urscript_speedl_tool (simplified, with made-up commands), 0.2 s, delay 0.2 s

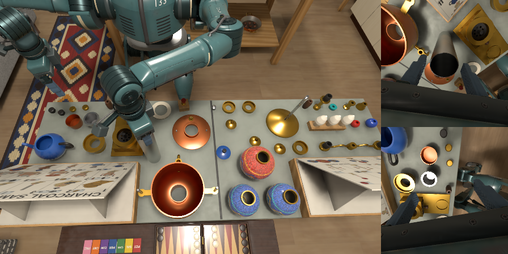R -426 549 437, 0 100 0, -29 0 96, 104. L -125 526 239, 0 100 0, -53 1 85, 65. Base. Camera 770, 2 90 44, 100 -2 0

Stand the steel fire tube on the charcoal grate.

right: speedl(in_tool([0.000, 0.000, 0.000, 0.00, 0.00, 0.00]), a=5)
right: rq_move(14)
left: speedl(in_tool([-0.004, 0.003, 0.037, 0.00, 0.00, 0.00]), a=5)
left: rq_move(103)
set_base([0.000, 0.000, 0.00])
